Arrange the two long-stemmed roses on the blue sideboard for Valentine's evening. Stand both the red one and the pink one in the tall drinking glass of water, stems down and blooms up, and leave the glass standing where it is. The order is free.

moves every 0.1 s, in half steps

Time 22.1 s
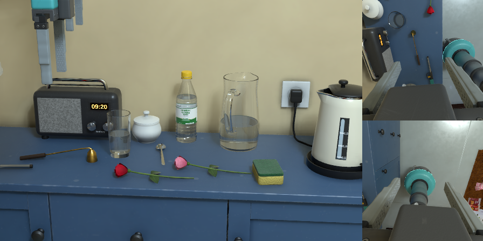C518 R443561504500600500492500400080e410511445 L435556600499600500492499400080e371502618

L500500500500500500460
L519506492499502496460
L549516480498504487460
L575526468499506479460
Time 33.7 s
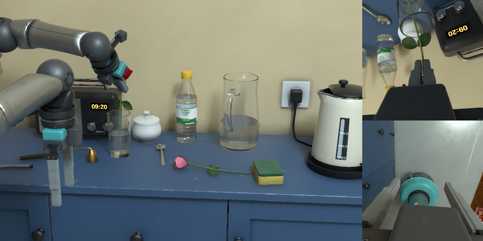C518 R443621504500600500492500400080e410571445 L461604629518566573409484537002e388561610

L502508499
hold
hold
hold
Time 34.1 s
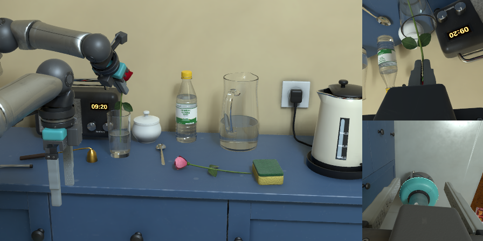C518 R443621504500600500492500400080e410571445 L461605629518566573409484537002e388561610

L500500500500500500536
hold
hold
hold
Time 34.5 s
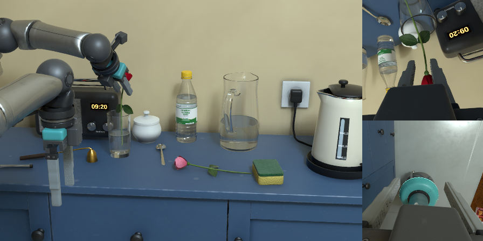C518 R443621504500600500492500400080e410571445 L461605629518566573409484537031e388561610

hold
hold
hold
hold
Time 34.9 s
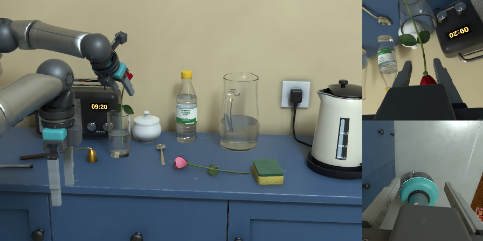C518 R443621504500600500492500400080e410571445 L461605629518566573409484537038e388561610

L495480477
L490462456
L491456446496496498500
L496464450491490494500
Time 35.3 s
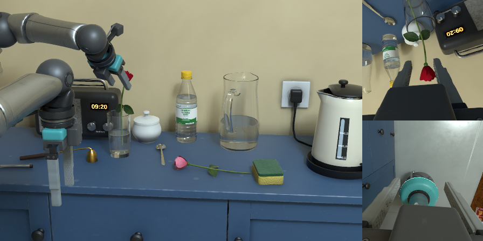C518 R443621504500600500492500400080e410571445 L460597620518567572408486536038e389557607

L509482458483484489500
L519498466477480484500
L525508472475478480500
L526510474475476480500
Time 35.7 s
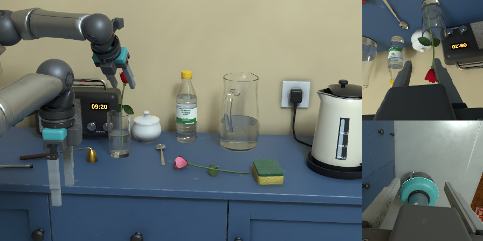C518 R443621504500600500492500400080e410571445 L464597612516576563402503522038e392555602

L527512473475476480500
L530516476475478480488
L529518479476478482500
L529518479476476482500
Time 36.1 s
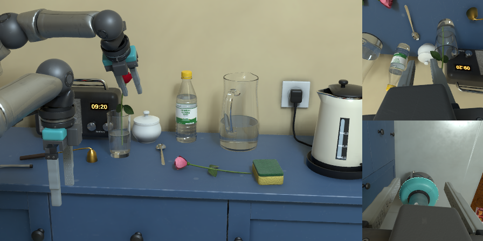C518 R443621504500600500492500400080e410571445 L470600607517584551402519502026e396557599

L532520479477476479500
L531522482477478479500
L531524482476478482500
L531524482476478482500
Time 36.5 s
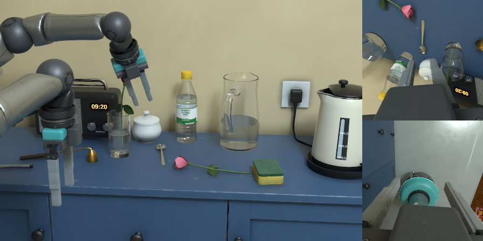C518 R443621504500600500492500400080e410571445 L477605603522590539407531480026e400559598

L534526483475478480500
L533526485475476480500
L533528485475476480500
L533528485477478479500
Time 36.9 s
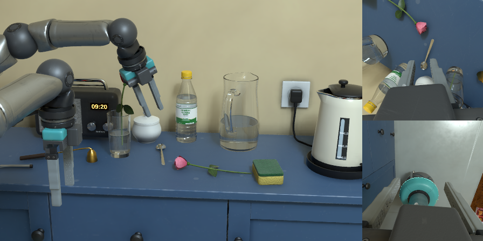C518 R443621504500600500492500400080e410571445 L485611600530592527418539457026e402563598

L533528488477478479500
L531528489476478482500
L531528489476478482500
L532528491475476480500
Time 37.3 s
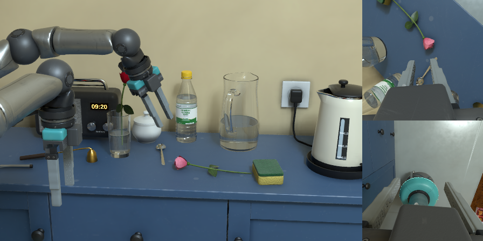C518 R443621504500600500492500400080e410571445 L492617597539591517433540437026e402567600

L531528492475476480500
L531528492475478480500e495510510
L529528493477478479500e494504509
L527526494477478479500e494504509
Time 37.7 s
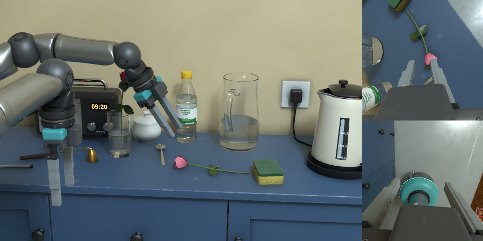C518 R443621504500600500492500400080e410571445 L498624596550586508452536420026e402569602

L524528496476476482500e497506507
L524526496476476482500e495508508
L521524496475478480500e495510510
L519524497476478482500e495508508
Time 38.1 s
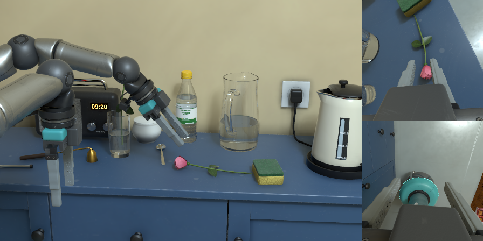C518 R443621504500600500492500400080e410571445 L503629595561579503472525407026e401571604

L516518499479480483500e498500504
L513516498483484485500e497498502
L509512499485486488500
L507510500487488492500
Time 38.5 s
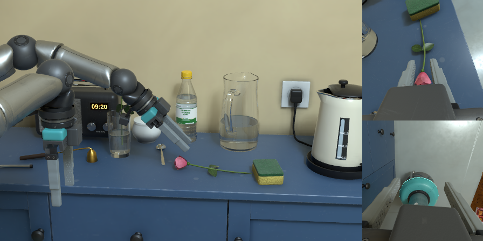C518 R443621504500600500492500400080e410571445 L506633594569573502486515402026e401571605

L503504501494494494500
L500502500
hold
L500500500500500500500
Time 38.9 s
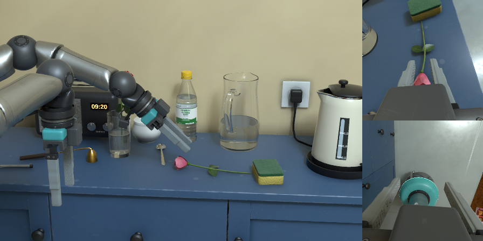C518 R443621504500600500492500400080e410571445 L506633594570572502488514402026e400572605

hold
L503502501500500500497
L511518502
L520536501500498500497
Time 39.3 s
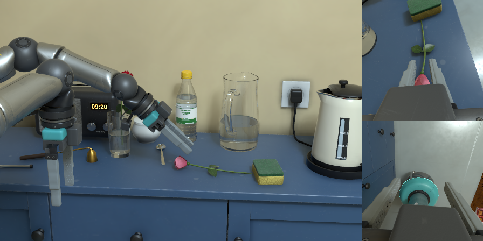C518 R443621504500600500492500400080e410571445 L508636595570572502488514402020e401573604

L524550504
L525552505
L519544504e525516476
L513532501e524498470
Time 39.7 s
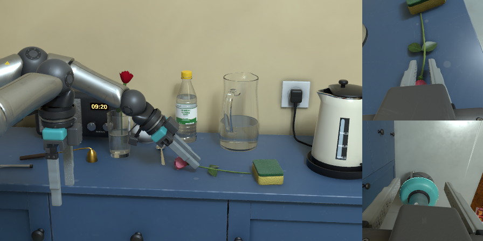C518 R443621504500600500492500400080e410571445 L512646596570572502489514402020e407578600

L510520501e517492472
L507512503e515494479
L504506502e505500492
Le501500497
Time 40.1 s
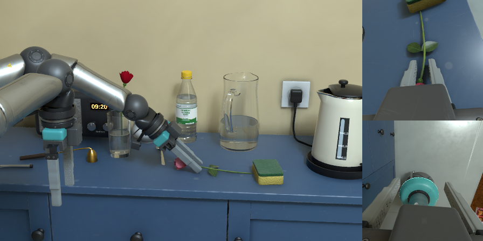C518 R443621504500600500492500400080e410571445 L513648596570572502489514402020e410577595

hold
L500498500500498500497
hold
L500500500500500500500
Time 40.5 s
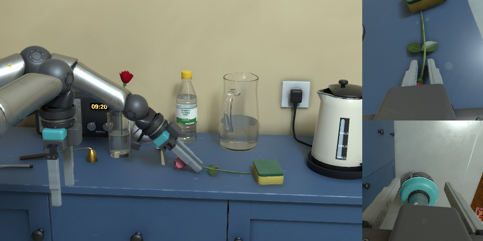C518 R443621504500600500492500400080e410571445 L513648596570571503490514401017e411576595

L500502500500502500497
hold
L500500500500500500497
hold
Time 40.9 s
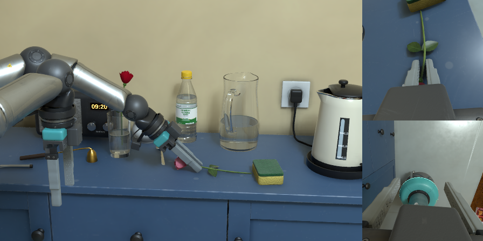C518 R443621504500600500492500400080e410571445 L513648596570572502489514402011e410577595

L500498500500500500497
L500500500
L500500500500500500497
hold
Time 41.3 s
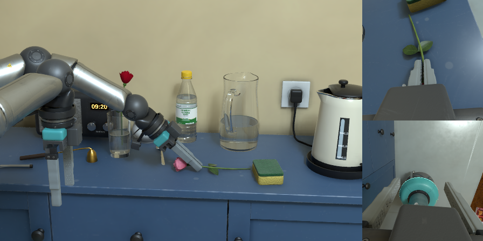C518 R443621504500600500492500400080e410571445 L513648596570571502489514402003e410577595

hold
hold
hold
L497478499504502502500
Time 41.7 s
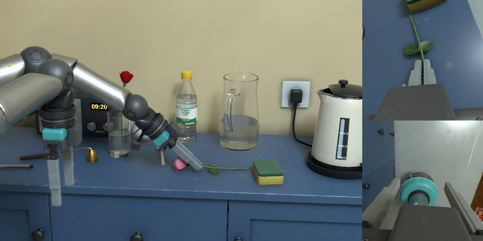C518 R443621504500600500492500400080e410571445 L513648596570572503489514402003e410577595

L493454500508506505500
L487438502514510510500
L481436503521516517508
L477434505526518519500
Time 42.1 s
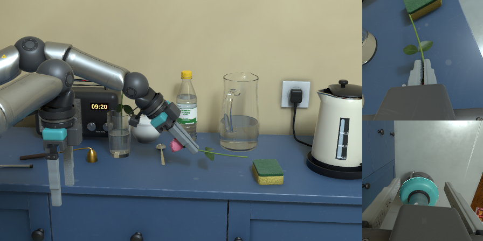C518 R443621504500600500492500400080e410571445 L510634596563577505478525406004e408571596

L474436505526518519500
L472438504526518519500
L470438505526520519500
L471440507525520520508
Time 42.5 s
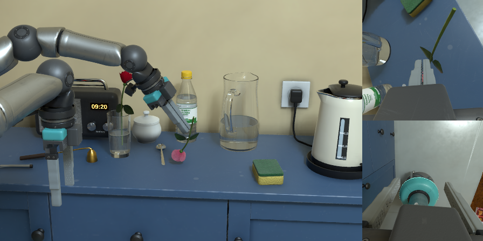C518 R443621504500600500492500400080e410571445 L504621598553584513460538417002e405563595

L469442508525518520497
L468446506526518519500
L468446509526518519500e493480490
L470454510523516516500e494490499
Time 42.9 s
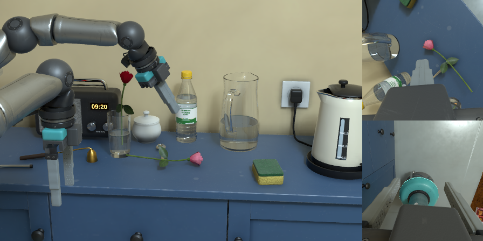C518 R443621504500600500492500400080e410571445 L497608599544587522443546432000e404558592

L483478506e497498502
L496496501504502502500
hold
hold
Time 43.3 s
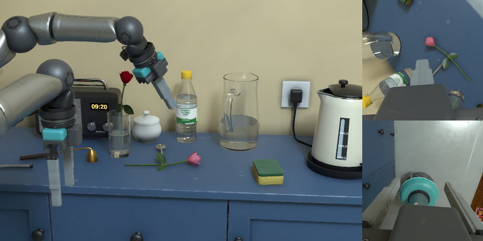C518 R443621504500600500492500400080e410571445 L496607600542587525441547435000e403557592

hold
L498506501494490499526
L496512505487480499500
L494522509482474498500
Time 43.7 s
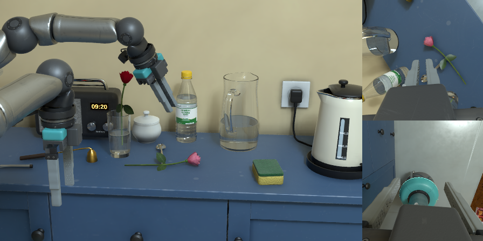C518 R443621504500600500492500400080e410571445 L495609600541588523448543426015e404558592

L492530510479470497500
L493536507479470497500
L493540507479468497500
L494544509478468495500
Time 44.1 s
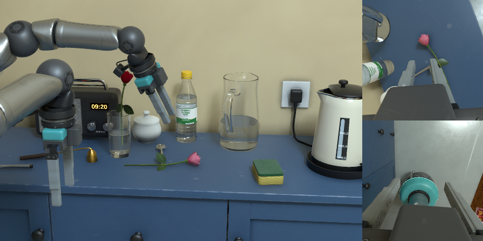C518 R443621504500600500492500400080e410571445 L493617602538591518469531410026e403561595

L493546507479470497500
L494548506479470497500
L496548505479468497500
L496546505479468497500
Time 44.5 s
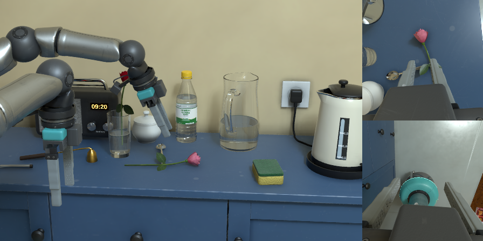C518 R443621504500600500492500400080e410571445 L492627603536592513492517402026e403565598

L498540504481470496500
L499534503482474498500
L501528502483478496500
L501520502486480497500
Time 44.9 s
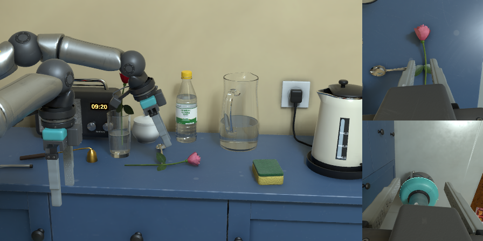C518 R443621504500600500492500400080e410571445 L492634604537593507512503401026e403568600

L500514500490484499500
L502506499
hold
hold
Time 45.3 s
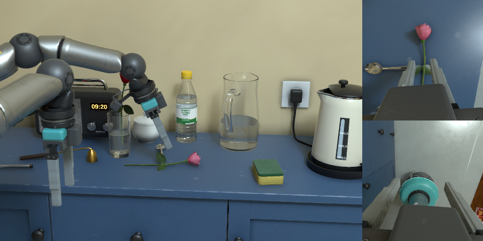C518 R443621504500600500492500400080e410571445 L492636604537593507517500401026e404569600

L500500500
L500504500499500498497
L507518500
L514534500500500500497
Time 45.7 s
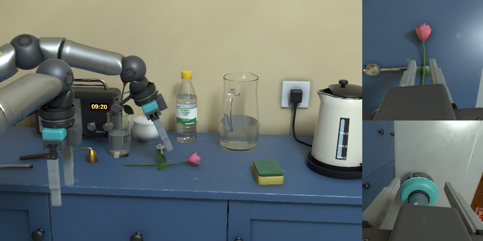C518 R443621504500600500492500400080e410571445 L493638604537593506517500401020e404570600

L522546500
L522548500500502500497
L517538501
L513528501499500498497e516512485
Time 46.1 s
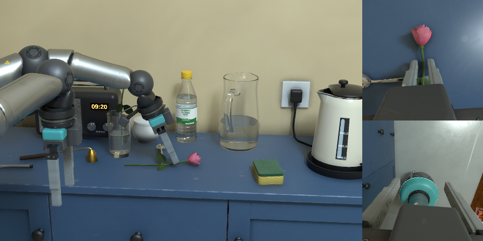C518 R443621504500600500492500400080e410571445 L497647604537593506516500401014e409577597

L510518501e512500482
L507510500e511496483
L504506502
hold
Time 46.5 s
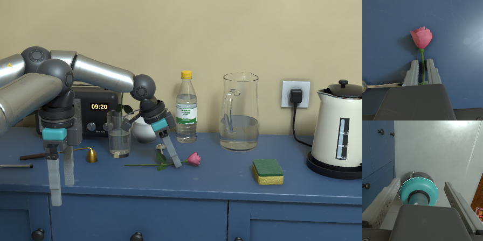C518 R443621504500600500492500400080e410571445 L499650604537593506516499401014e411577594

hold
L500498500500500500497
hold
hold
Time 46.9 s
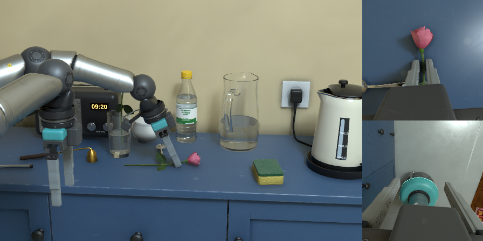C518 R443621504500600500492500400080e410571445 L499649604537593506516499401011e411577594

L500500500500500500497
hold
L500500500500500500497
hold
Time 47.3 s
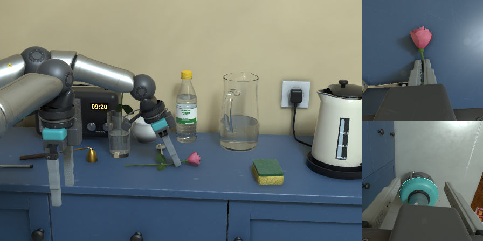C518 R443621504500600500492500400080e410571445 L499649604537593506516499401003e411577594

hold
hold
hold
L496478498501500502508
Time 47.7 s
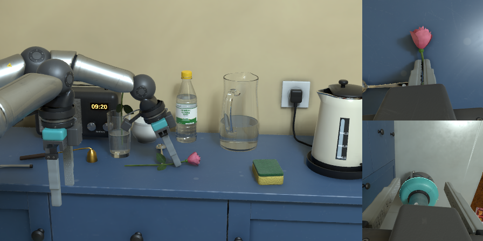C518 R443621504500600500492500400080e410571445 L498649604537593506516500401002e411577594

L488458496
L464448488501498502500
L436452479500494500500
L418466470500492500500
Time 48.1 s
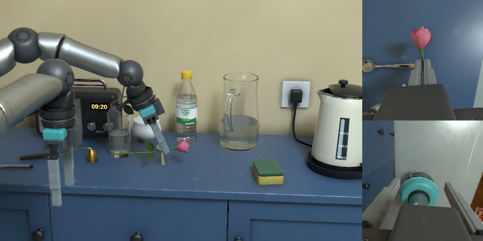C518 R443621504500600500492500400080e410571445 L489638601537592507519500402003e404565598

L410484468501492502500
L409500466501492502500e436458527
L411510465498494501500e445468522
L415528469499492503500e455482519
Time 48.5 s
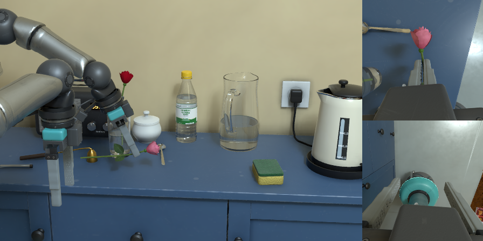C518 R443621504500600500492500400080e410571445 L469639593537592509524500403003e390555604

L428538473499492503500e470496520
L450546482e489506512
L476542489
L492532495
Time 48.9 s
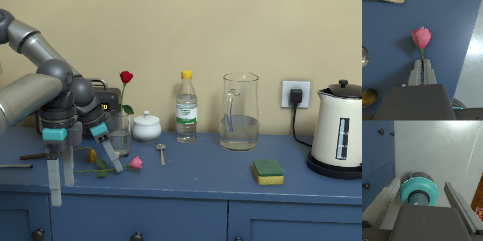C518 R443621504500600500492500400080e410571445 L460648590536593510527500404003e387555606

L499518498
hold
L500502500
hold
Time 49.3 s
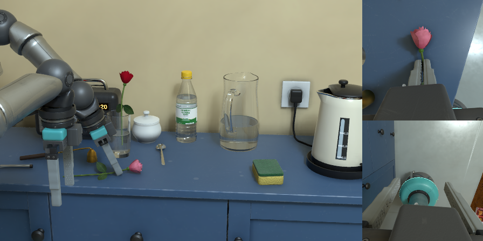C518 R443621504500600500492500400080e410571445 L460649590536593510527500404003e388556606

hold
L500500500500500500523
hold
hold
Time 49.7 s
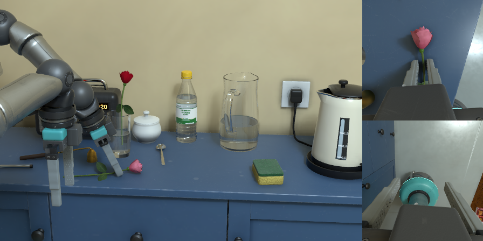C518 R443621504500600500492500400080e410571445 L460649590536593510527500404019e388556606

hold
hold
hold
L498492501499498503500
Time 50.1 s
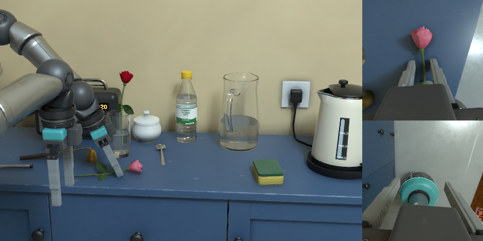C518 R443621504500600500492500400080e410571445 L460649590535593510527500404026e388556606

L494478499500498507500
L492470498499498517500
L491474497498496525500
L492478495496496531500
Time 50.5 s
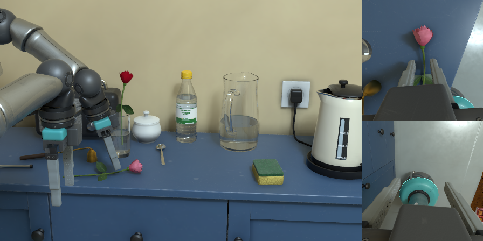C518 R443621504500600500492500400080e410571445 L458644589521597510530503405026e388555605

L494478494497498533500
L497478495497498533500e538516482
L498478497496496534500e543522479
L501480497496496534500e545522471
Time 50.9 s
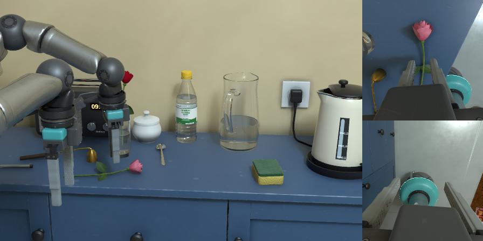C518 R443621504500600500492500400080e410571445 L458638589496600507530508405026e396558600

L504480495496498531500e548526467
L504482495499498527500e546528468
L503484498499498524500
L506486498498498523500
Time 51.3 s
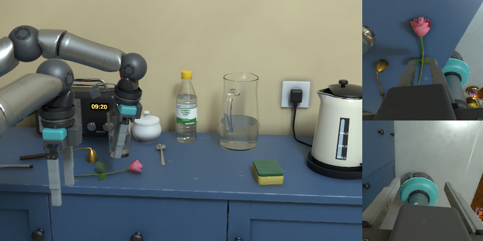C518 R443621504500600500492500400080e410571445 L459634588475597505529512405026e406563593

L506488498498498518500
L503492498499498510500
L502496499501500504500
hold
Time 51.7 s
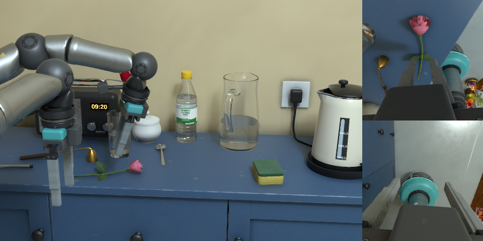C518 R443621504500600500492500400080e410571445 L459633587468595504529514405026e412567587

hold
hold
L501520504500498500497
L501542509500496500500
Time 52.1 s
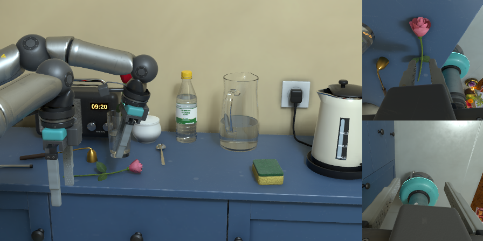C518 R443621504500600500492500400080e410571445 L459636588468595504530514406023e412568587

L500554512500496500497
L500556512
L501546509500500500497
L502534506
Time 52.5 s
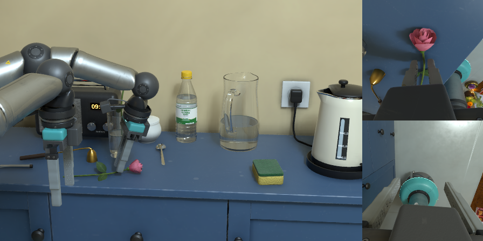C518 R443621504500600500492500400080e410571445 L460647590468595503531514406017e413573589

L501522502501500497497
L501514502
L501506502500500500500
hold
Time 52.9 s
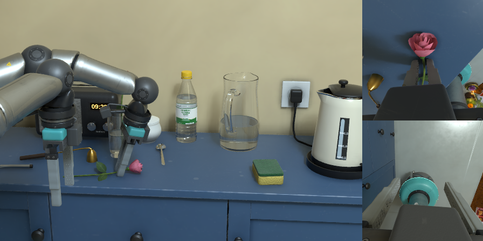C518 R443621504500600500492500400080e410571445 L460649590468595503531514406014e414575589

hold
L500502500500500500497
hold
L500500500500500500497
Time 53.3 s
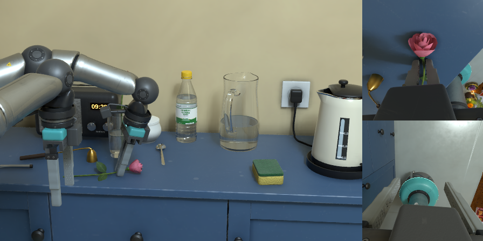C518 R443621504500600500492500400080e410571445 L460649590468595503531514406007e414575589

hold
L498500501500500500497
hold
L500500500
